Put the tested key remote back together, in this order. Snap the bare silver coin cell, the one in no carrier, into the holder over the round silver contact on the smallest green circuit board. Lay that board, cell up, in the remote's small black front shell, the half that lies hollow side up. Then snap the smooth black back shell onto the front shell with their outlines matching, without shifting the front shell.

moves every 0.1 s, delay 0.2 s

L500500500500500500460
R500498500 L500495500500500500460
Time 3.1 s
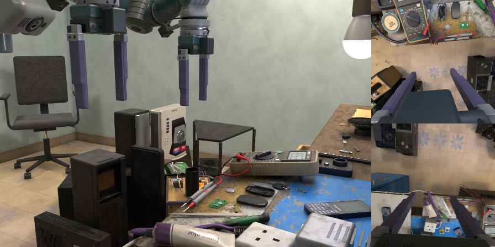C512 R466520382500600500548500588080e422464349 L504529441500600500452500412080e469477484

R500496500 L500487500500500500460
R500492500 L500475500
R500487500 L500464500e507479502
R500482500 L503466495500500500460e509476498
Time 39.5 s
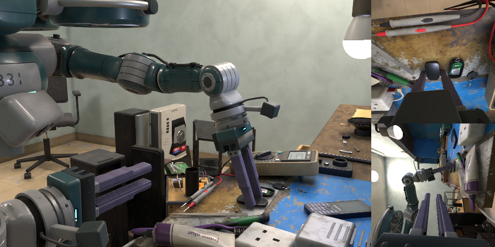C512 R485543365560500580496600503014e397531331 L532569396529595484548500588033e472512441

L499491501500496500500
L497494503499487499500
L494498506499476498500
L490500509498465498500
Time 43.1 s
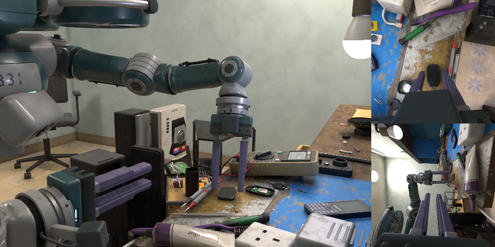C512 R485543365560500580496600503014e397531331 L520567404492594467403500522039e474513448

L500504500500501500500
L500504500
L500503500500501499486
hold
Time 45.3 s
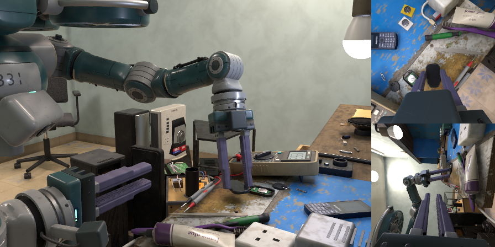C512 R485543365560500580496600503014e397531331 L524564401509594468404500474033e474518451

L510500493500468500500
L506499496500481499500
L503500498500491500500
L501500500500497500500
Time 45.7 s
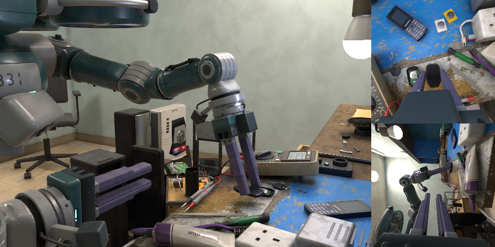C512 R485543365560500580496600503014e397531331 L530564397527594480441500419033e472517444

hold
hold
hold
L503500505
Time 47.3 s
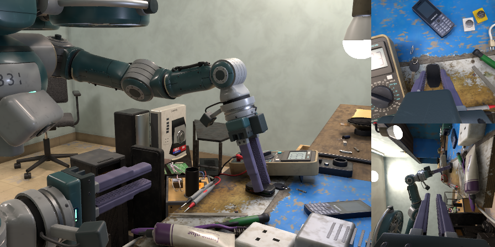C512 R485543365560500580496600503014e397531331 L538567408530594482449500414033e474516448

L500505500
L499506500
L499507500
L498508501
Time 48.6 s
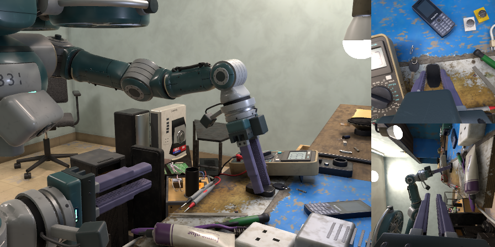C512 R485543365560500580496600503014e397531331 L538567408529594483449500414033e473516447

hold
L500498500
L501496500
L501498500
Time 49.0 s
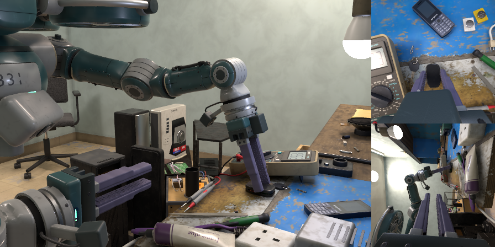C512 R485543365560500580496600503014e397530331 L538566408529594483449500414033e474516447

L500502500
L500504500
L500504500500500500514
L500503499500500500504
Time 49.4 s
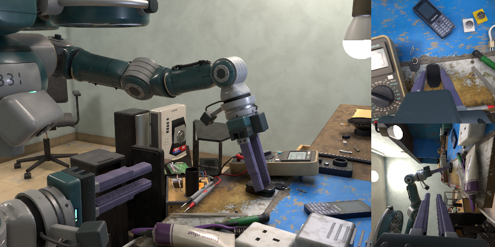C512 R485543365560500580496600503014e397530331 L538566408529594483449500414033e474515447

hold
L500500500
L500498500
L500499500500500500488
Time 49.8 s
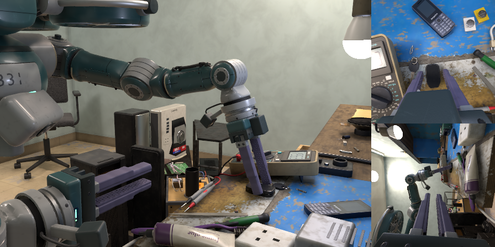C512 R485543365560500580496600503014e397531331 L538567408529594483449500414041e473516447

L500499500
hold
hold
hold
L500500500500500500490
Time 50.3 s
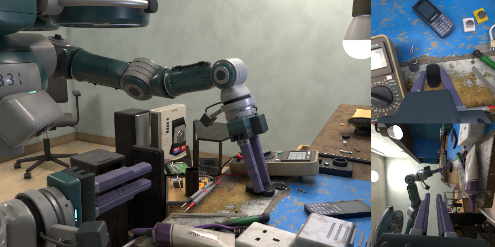C512 R485543365560500580496600503014e397531331 L538567408529594483449500414033e473516447

L500501500
L500502500
L500503500
L500504500
L499506501
L499507501
L498508501
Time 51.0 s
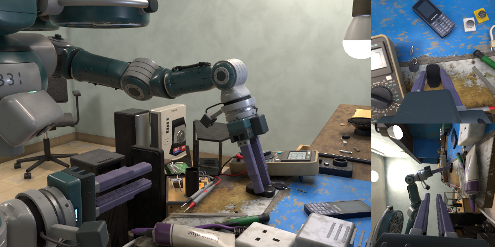C512 R485543365560500580496600503014e397530331 L538567408529594483449500414033e473516447

hold
hold
hold
L499503500
L500500500
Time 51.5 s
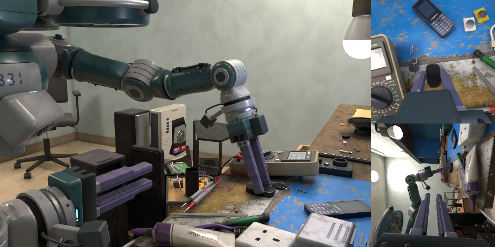C512 R485543365560500580496600503014e397531331 L538567408530594483449500414033e473517447

L500498500
L500497500
hold
hold
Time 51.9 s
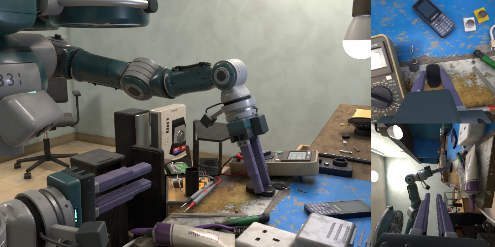C512 R485543365560500580496600503014e397531331 L538567408529594483449500414033e473516447

hold
L500501500
L500503500500500500514
L500503500500500500511
hold
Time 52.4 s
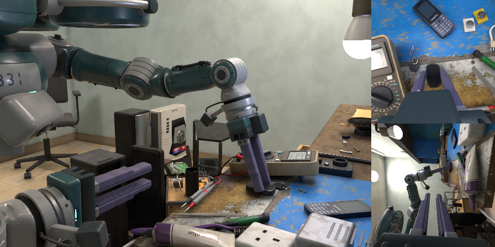C512 R485543365560500580496600503014e397530331 L538566408529594483449500414033e473515447

hold
hold
hold
L500499500
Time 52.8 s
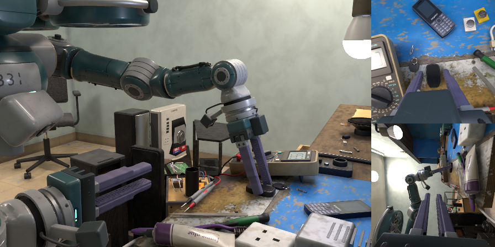C512 R485543365560500580496600503014e397530331 L538567408529594483449500414045e473516447

L500494500
L500486500
L500473500
L500462500
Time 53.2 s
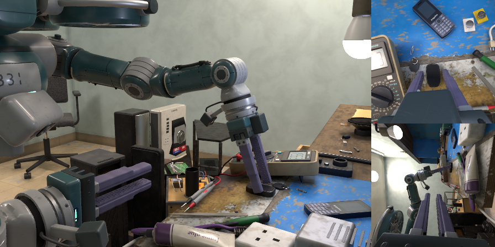C512 R485543365560500580496600503014e397531331 L538566408529594483449500414044e473515447

L500461500
L500468500
L500480500
L500490500
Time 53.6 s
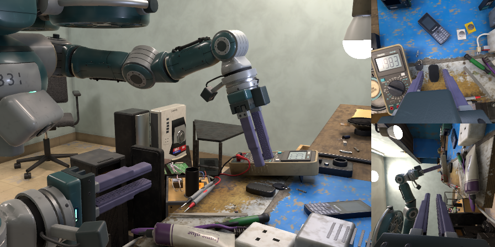C512 R485543365560500580496600503014e397531331 L538551408529594483449500414044e474509446

hold
hold
L500500500
hold
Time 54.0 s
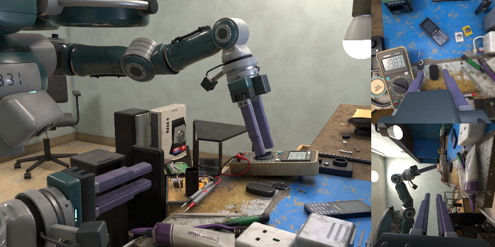C512 R485543365560500580496600503014e397531331 L538547408529594483449500414044e474504445

hold
hold
hold
hold
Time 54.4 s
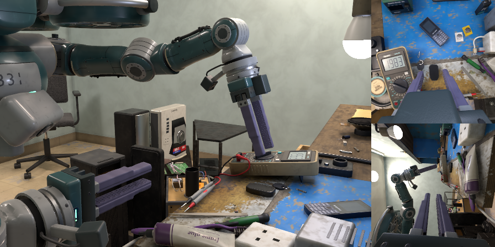C512 R485543365560500580496600503014e397531331 L538547408529594483449500414044e474504445

hold
hold
hold
hold
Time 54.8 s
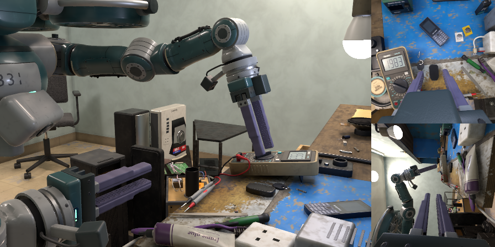C512 R485543365560500580496600503014e397531331 L538547408529594483449500414044e474504445

done
